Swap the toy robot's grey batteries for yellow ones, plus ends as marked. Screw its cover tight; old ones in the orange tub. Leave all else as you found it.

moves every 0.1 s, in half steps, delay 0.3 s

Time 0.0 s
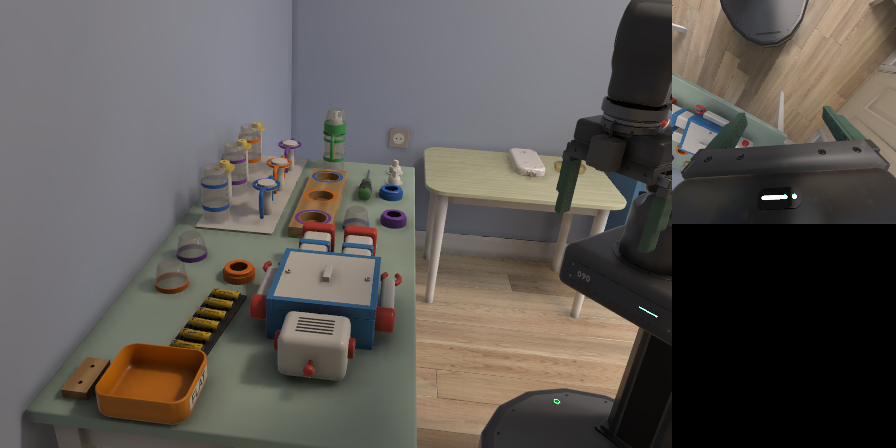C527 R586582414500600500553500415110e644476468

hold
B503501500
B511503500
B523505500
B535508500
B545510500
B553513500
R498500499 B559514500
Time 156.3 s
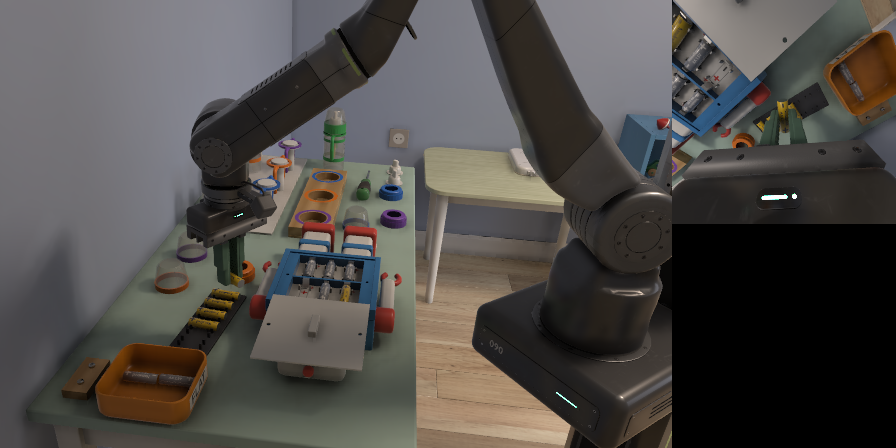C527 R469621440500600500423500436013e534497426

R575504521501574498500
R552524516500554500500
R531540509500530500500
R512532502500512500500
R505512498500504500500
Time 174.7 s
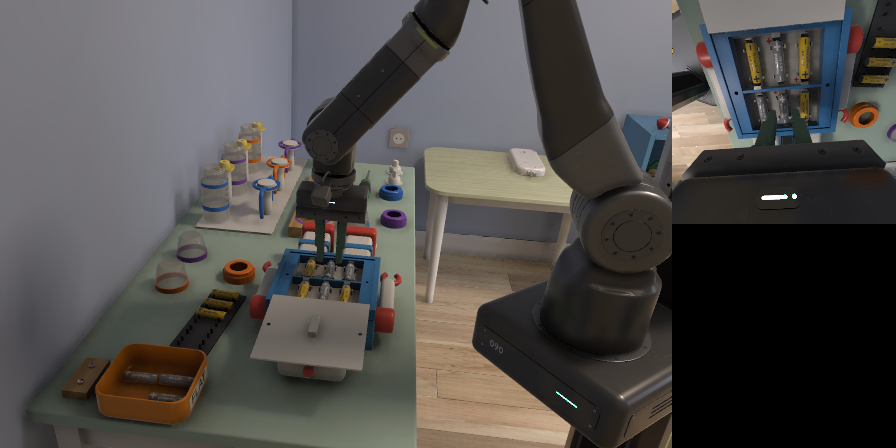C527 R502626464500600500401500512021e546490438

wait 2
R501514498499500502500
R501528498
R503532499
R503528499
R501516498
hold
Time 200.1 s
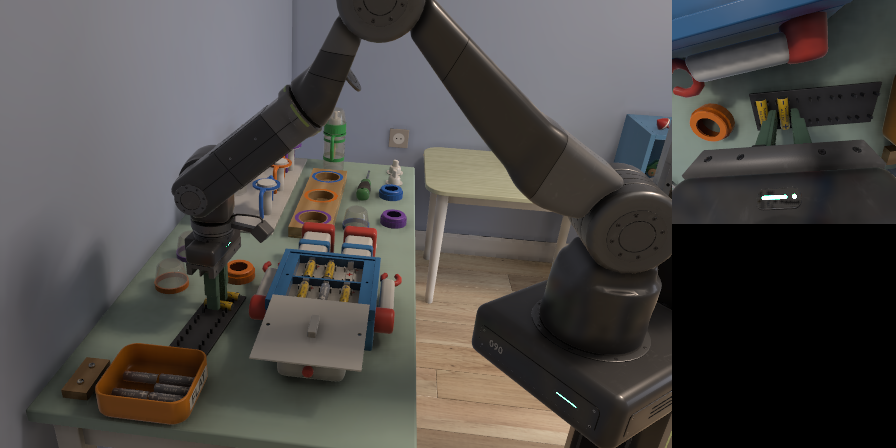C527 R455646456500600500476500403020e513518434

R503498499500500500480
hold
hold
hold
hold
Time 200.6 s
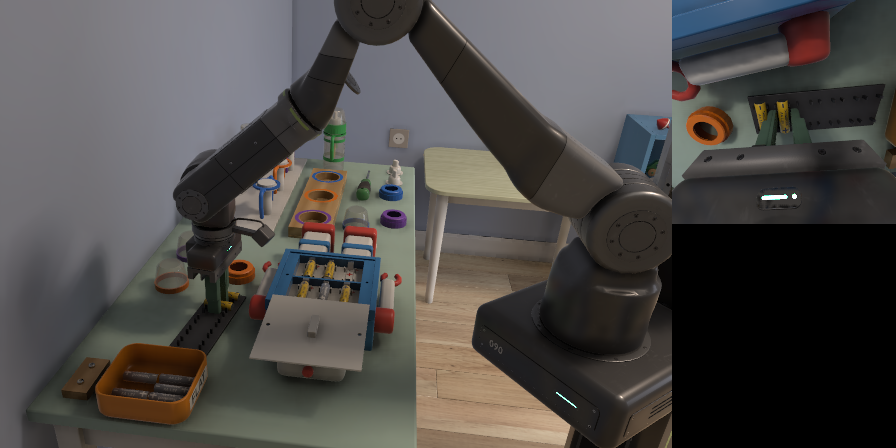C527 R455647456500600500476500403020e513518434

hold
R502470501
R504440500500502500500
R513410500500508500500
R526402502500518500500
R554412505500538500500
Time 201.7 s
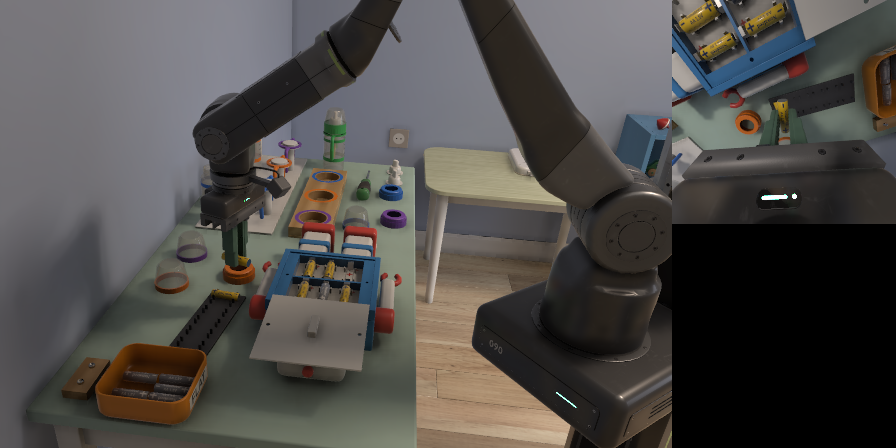C527 R469622458499600500445500417013e533498434

R603494511500576500500
R600494512500576500500
R594500511500570500500
R581508509500560500500
R554526505501540498500
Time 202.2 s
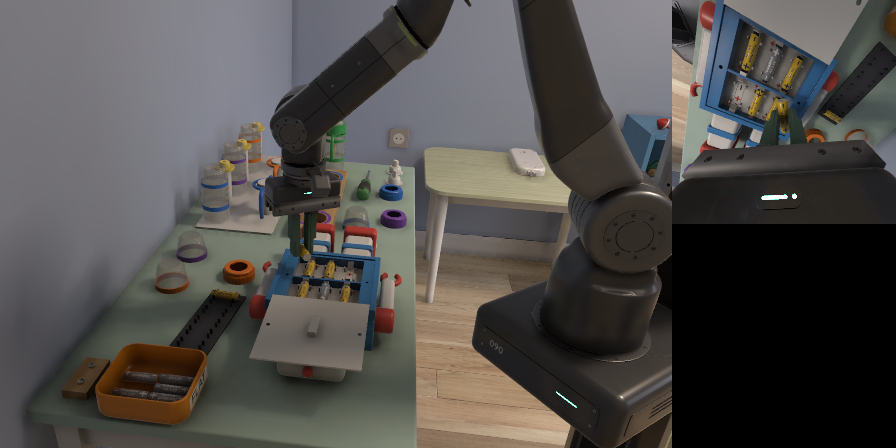C527 R496621461500600500404499472013e548488436

R529540501501520498500
R510530498500508500500
R503510499
hold
hold
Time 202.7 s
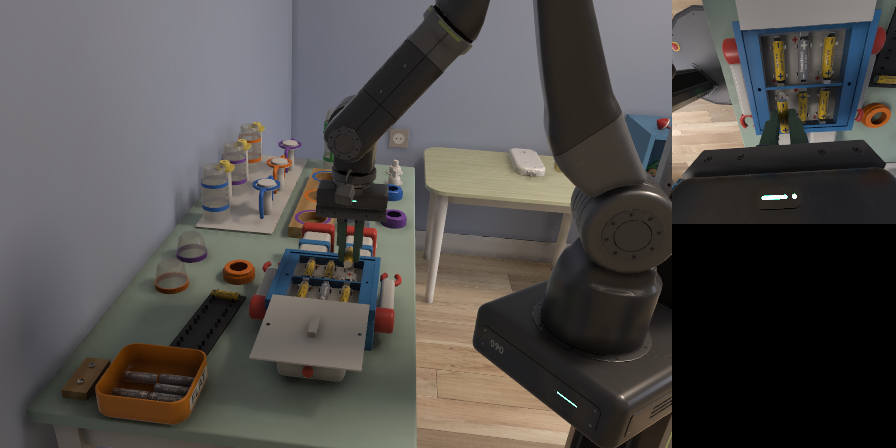C527 R511627462500600500401500511013e549488437

hold
hold
hold
R501500498
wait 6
R501512498
R503526499
R503532499
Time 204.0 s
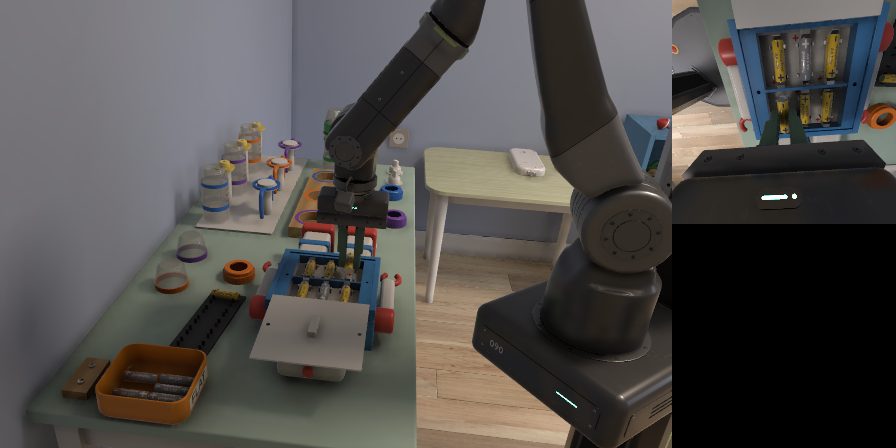C527 R510627462500600500401500511013e549488438

R503526499
R501516498
hold
hold
R501502498501500498510
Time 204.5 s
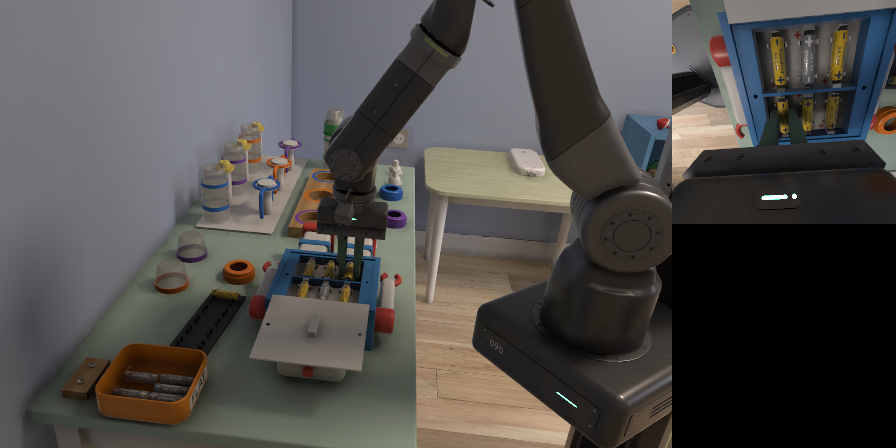C527 R510633463500600500401500511013e543491439

R501500498501500498508
R501498498500500500500
hold
R503498499
hold
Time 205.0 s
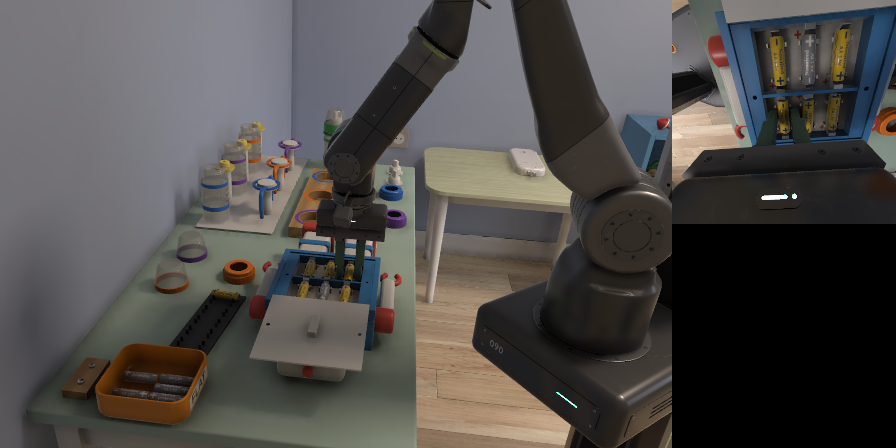C527 R510633462500600500401500511023e543491439

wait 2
R498466495
R492440485
R474450455
R457482428
R454502424
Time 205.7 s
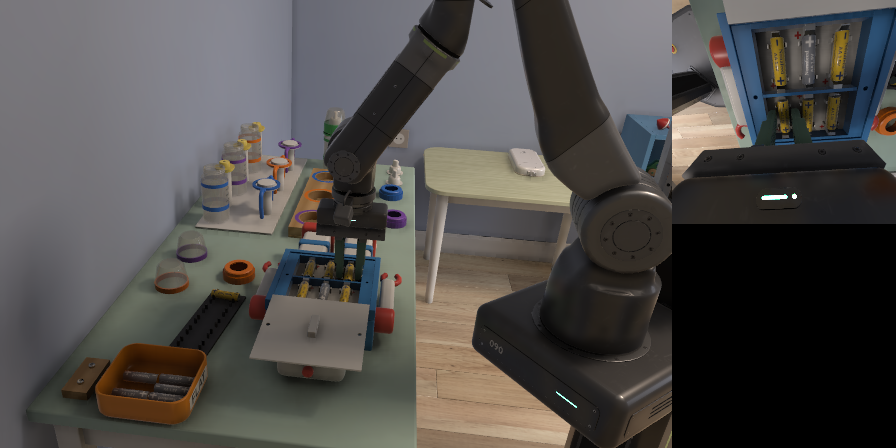C527 R510629462500600500401500511021e549488437

R463508440
R481506467
hold
hold
hold
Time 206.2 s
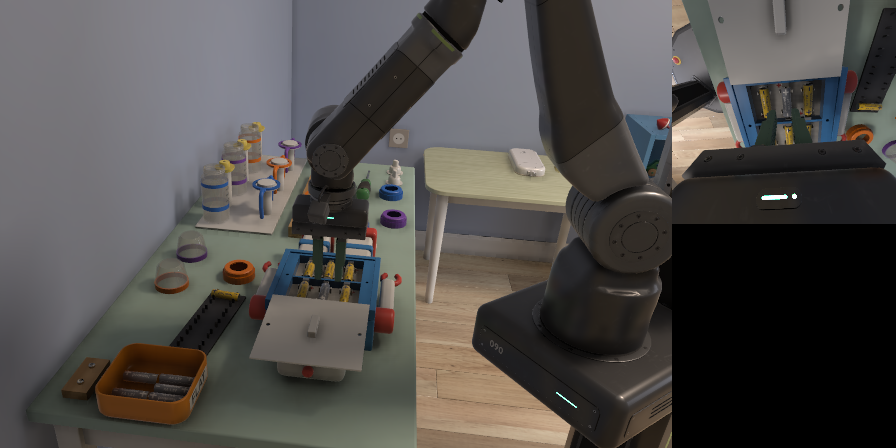C527 R500626446501600501401501511021e546489428

hold
hold
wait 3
R503514499
R503530499499502502500
R501536498
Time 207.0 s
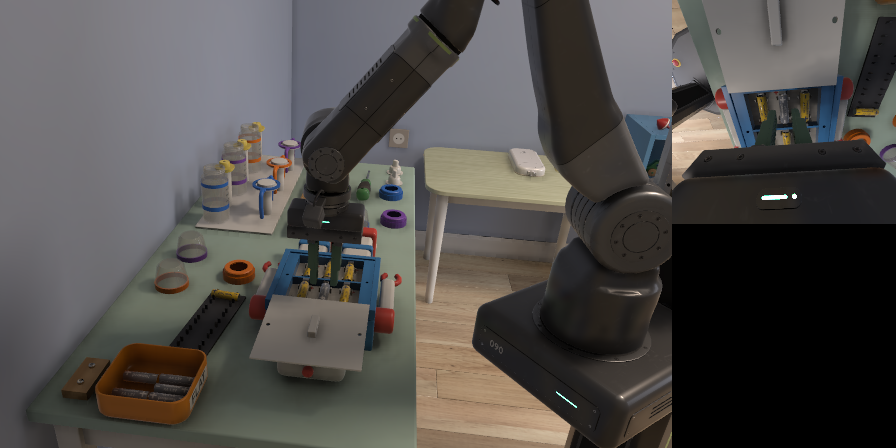C527 R500626446500600500401500511021e546489428

R500530500
R503516499
R503504499
hold
hold
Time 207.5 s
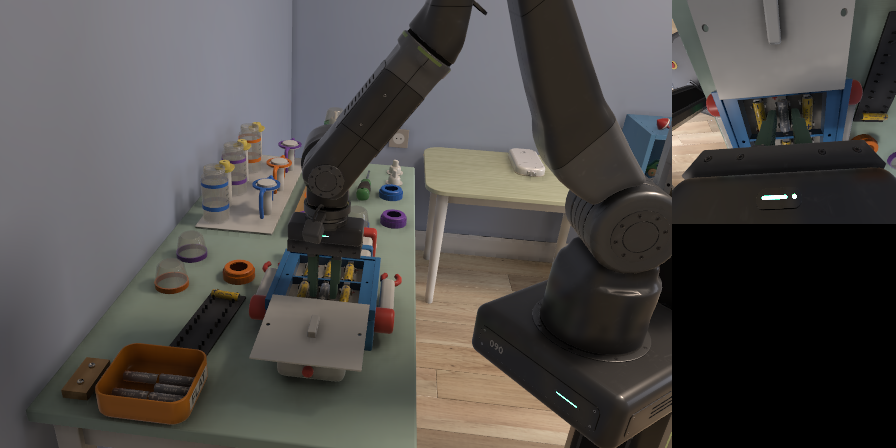C527 R500633446500600500401500512021e540493429

R502500501500500500479
hold
R503498499
hold
hold
hold
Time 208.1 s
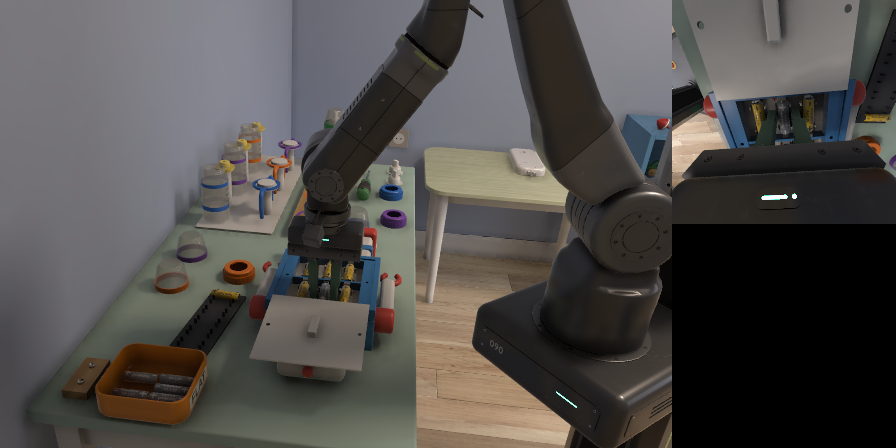C527 R500633446500600500401500512021e540493429

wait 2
R501478498
R499454497500498500500
R491436491500492500500
R476438481500480500500
R444464460500454500500
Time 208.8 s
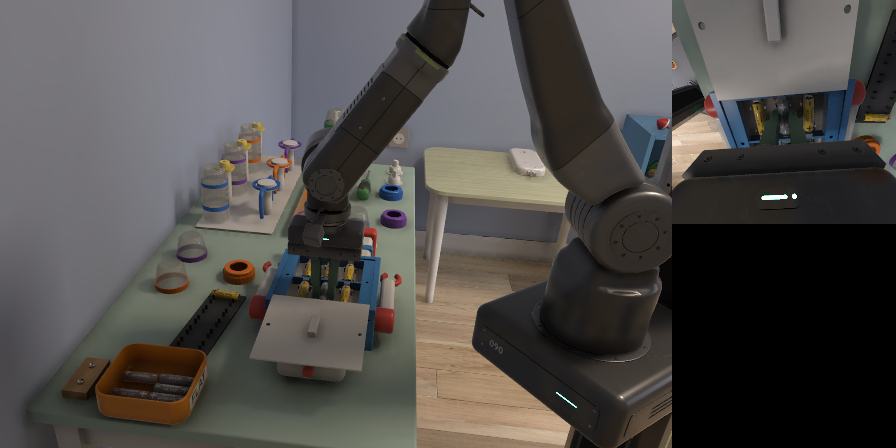C527 R500631446500600500401500512013e543490428

R417488439500432500500
R403502427500422500500
R399502425500420500500
R400502428499420502500
R400502428499420502500
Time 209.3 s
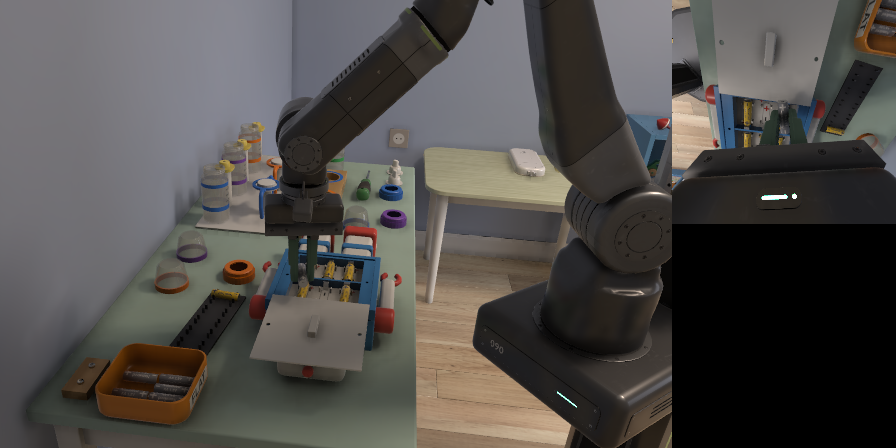C527 R486621436500600500404500474013e542492422

R403500427499420502500
R403502427499420502500
R407510431499424502500
R417522439500432500500
R445542458500454500500
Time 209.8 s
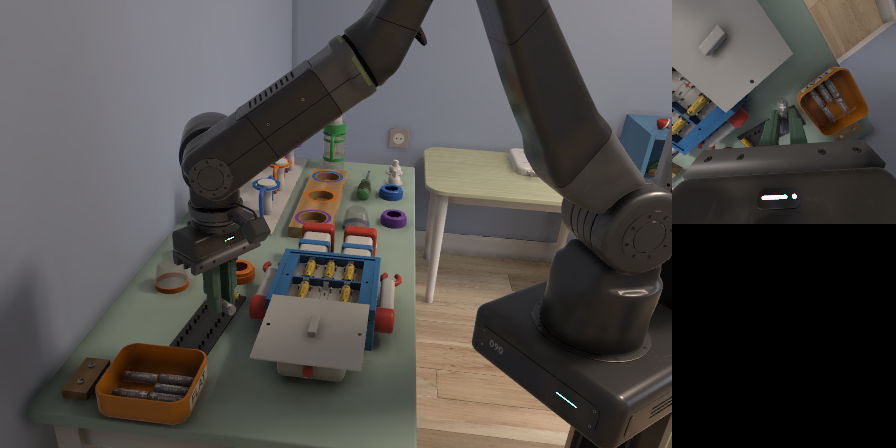C527 R459622416500600500447500415013e527504412

R473556479499476502500
R490540493499490502500
hold
hold
hold
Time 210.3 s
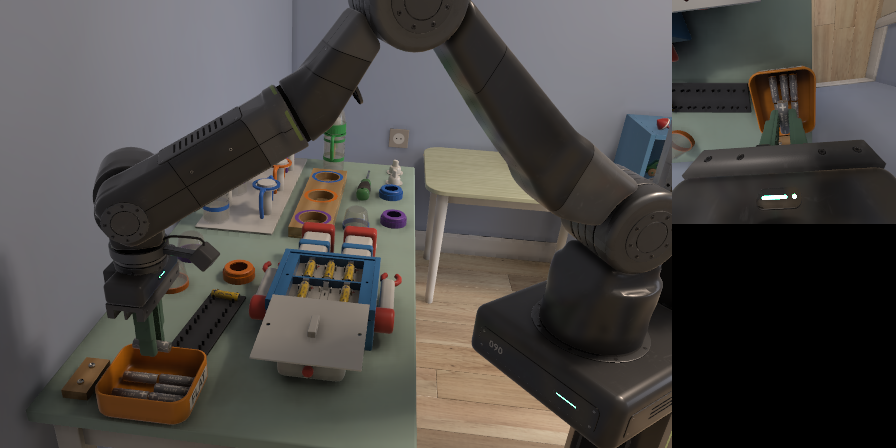C527 R443632405501600500488500401013e516517406

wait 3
R504498502
hold
hold
R503498499
hold
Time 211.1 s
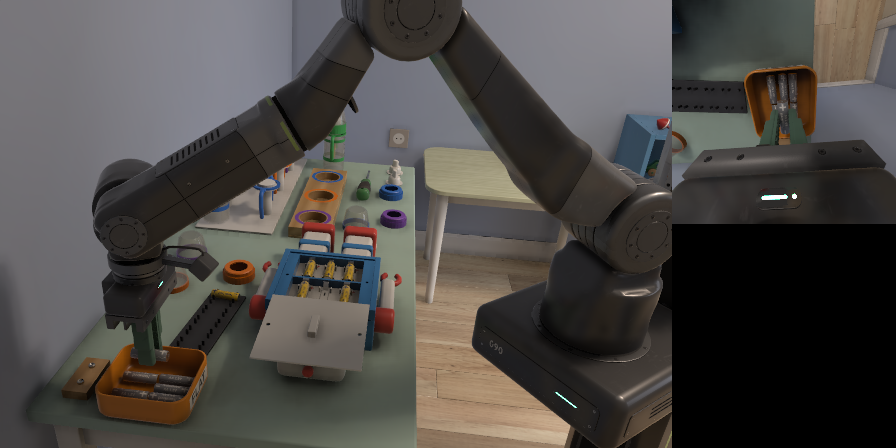C527 R443632405501600500489500401013e516517406

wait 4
R479518501499500502500
R460540504
R464554504
R483548502
R497526501501500503500
R502508501
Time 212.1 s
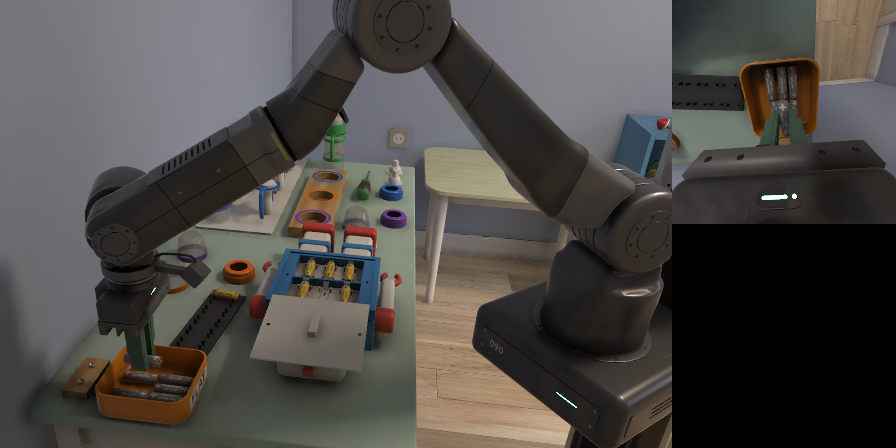C527 R437638405500600500489500401013e511524406

hold
R503498499
R503498499500500500510
R503498499500500500507
hold
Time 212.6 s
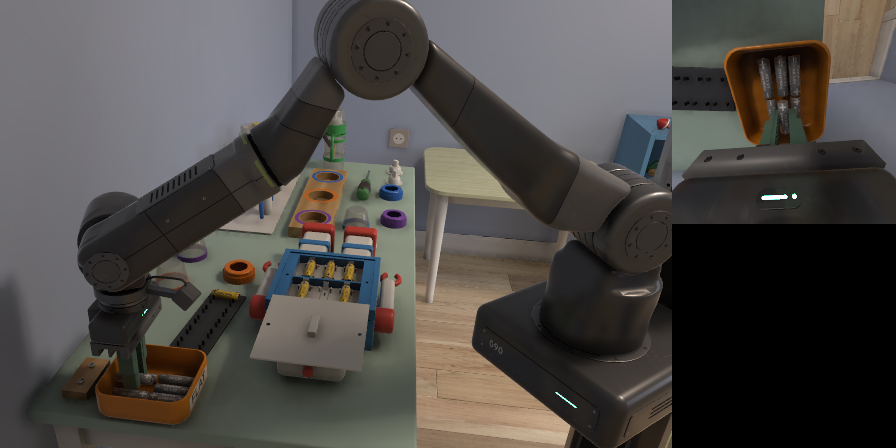C527 R436643406499600500489500401013e509527406

hold
hold
hold
hold
hold
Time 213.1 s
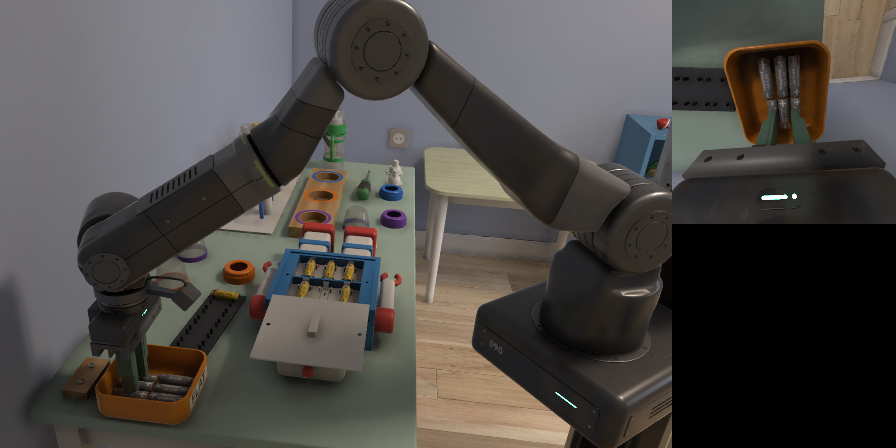C527 R436643406500600500489500401020e509527406

R503468499
R503440506
R513434536500502500500
R524454571500504500500
R532474598500506500500
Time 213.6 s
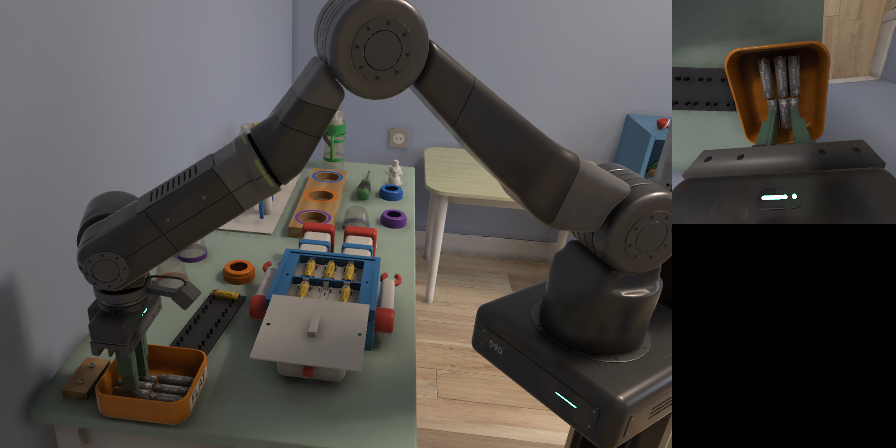C527 R436639406499600500489500401020e511523406

R537492612500506500500
R536500616500508500500
R538500617500508500500
R538500617500506500500
R537502614503506499500
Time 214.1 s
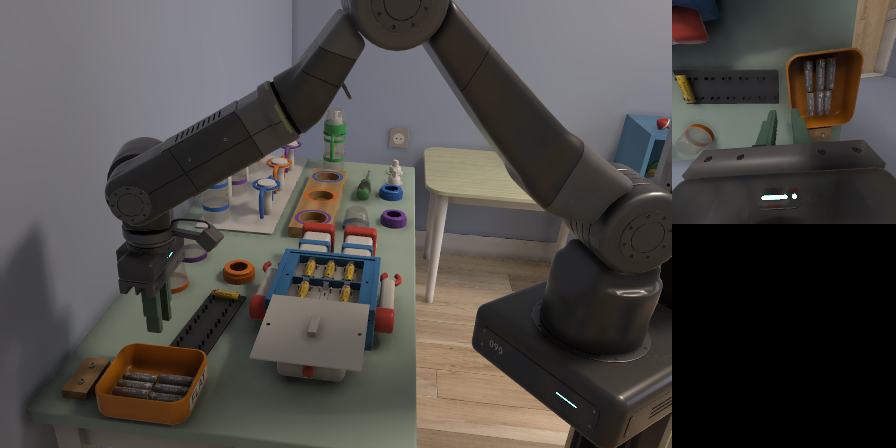C527 R443632428499600500484499401020e516515420

R535506606503506499500
R532510591500506500500
R522528561500504500500
R511540531
R504530509
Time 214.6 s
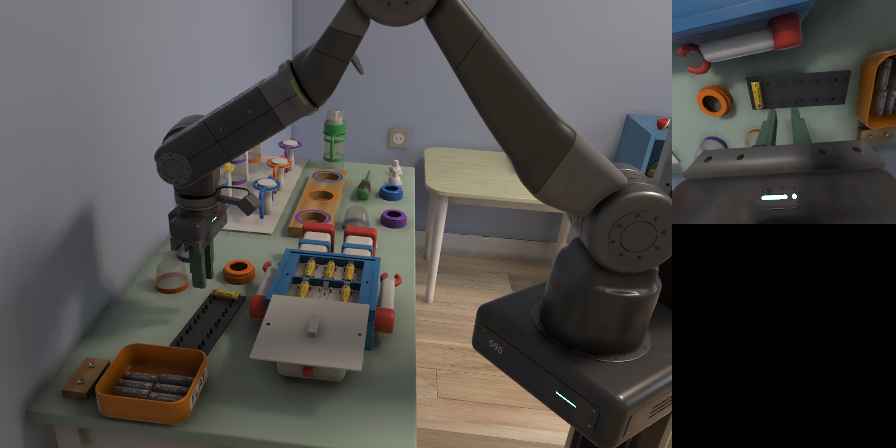C527 R452633458500600500478500402020e518512436

hold
hold
hold
hold
hold
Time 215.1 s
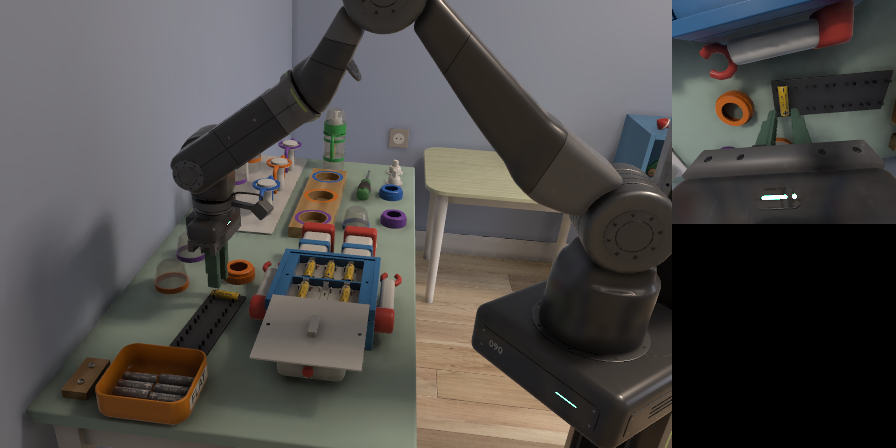C527 R454639464500600500477500403020e516515439

hold
R511514497
R520528492500502500500
R517534493
R511530497
R505518498
hold
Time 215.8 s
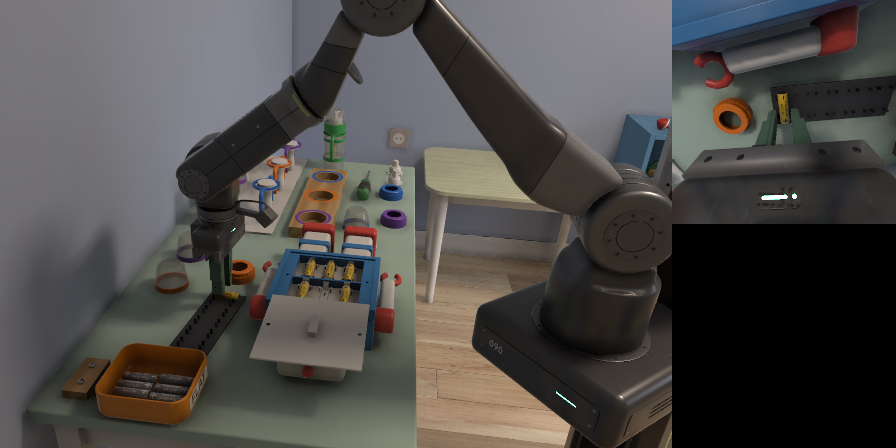C527 R457644463500600500476500403020e514517439

hold
R503498499500500500480
hold
hold
hold
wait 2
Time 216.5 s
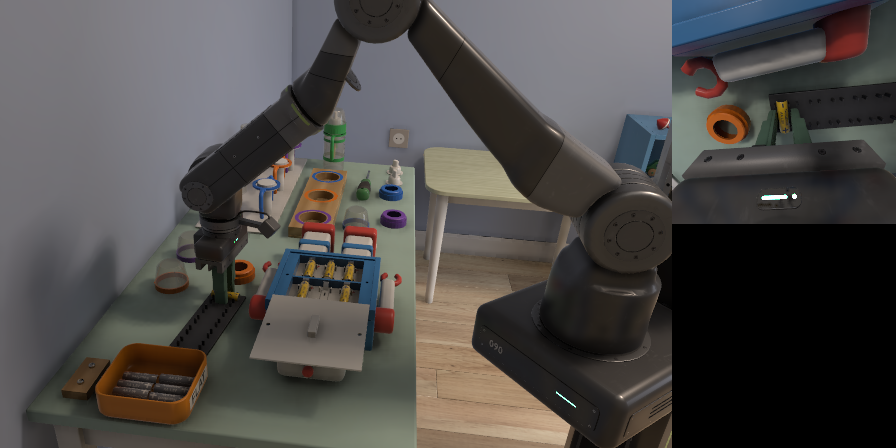C527 R457647463500600500476500403019e514518439

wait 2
R502466501
R504432500500498500500
R516402495500484500500
R532396487500468500500
R550416478500446500500
